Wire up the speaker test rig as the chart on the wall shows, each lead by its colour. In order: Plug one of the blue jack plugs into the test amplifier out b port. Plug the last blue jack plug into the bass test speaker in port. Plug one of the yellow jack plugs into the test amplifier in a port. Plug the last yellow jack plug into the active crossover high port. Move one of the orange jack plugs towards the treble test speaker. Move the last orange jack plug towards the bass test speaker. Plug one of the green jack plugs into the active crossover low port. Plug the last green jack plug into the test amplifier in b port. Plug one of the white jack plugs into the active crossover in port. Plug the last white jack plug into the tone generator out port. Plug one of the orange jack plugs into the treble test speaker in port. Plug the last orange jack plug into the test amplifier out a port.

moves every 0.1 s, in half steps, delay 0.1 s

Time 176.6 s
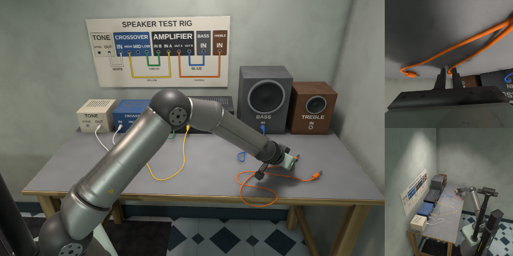C529 R587654450561563548438500578003e484566390

hold
hold
hold
R500498500
R499494502501500498500
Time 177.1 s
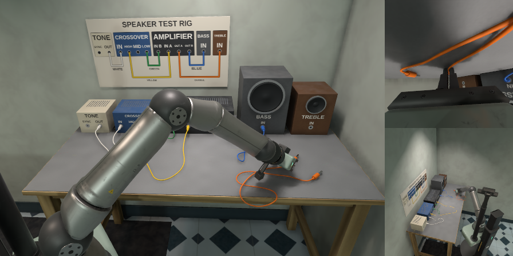C529 R587654450561563548438500578003e484566390

R505486508503498495500
R513480520506496494500
R527480536508492491500
R539484551511490486500
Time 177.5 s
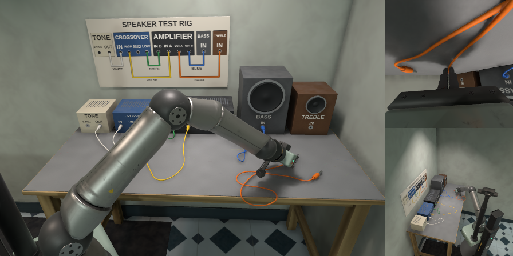C529 R590650455562558553435500576003e485567391

R547488568512490484500
R554490579515490484500
R559492583515490484500
R559494583514490485500
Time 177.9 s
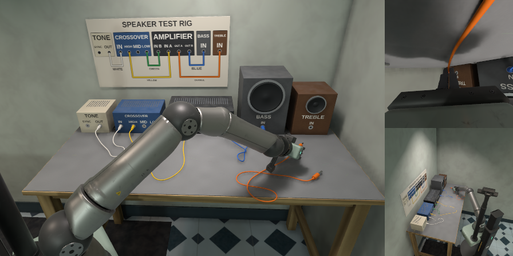C529 R601648471564545563430500571003e492581398

R552496571512492489500
R542498557510494492500
R529496540506498494500
R518498523
